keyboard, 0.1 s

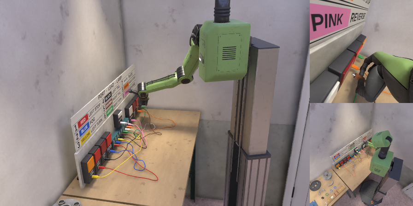R -133 774 1761, -21 98 6, 22 -1 98, 1, tips 18 35 107, 22 56 109, 7 46 61, -10 43 55. Base. Camera 877, -2 39 92, 100 4 0

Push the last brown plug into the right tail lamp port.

> d1 x1
